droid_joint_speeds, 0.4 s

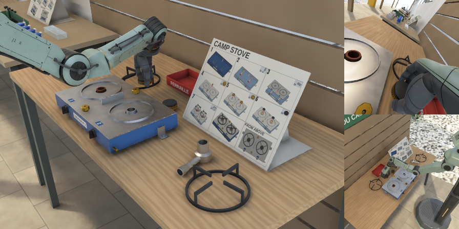R joints -6 42 59 34 -86 -64, 736 188 899, -1 0 -100, 31 95 0, 49, tips 20 22 148, 27 90 150, 5 90 150, -17 85 146. Torso joints 662. Base. Camera -78 -1112 1558, 51 72 -47, 79 -61 -6

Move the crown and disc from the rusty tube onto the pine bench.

[0.01, 0.04, -0.42, 0.04, 0.30, -0.24, 0.70, 0.000, 0.000, 0.000, 0.000, 0.000, 0.000, 0.000, 0.000, 0.000, 0.000, 0.000, 0.000, 0.000, 0.000, 0.000, 0.000]
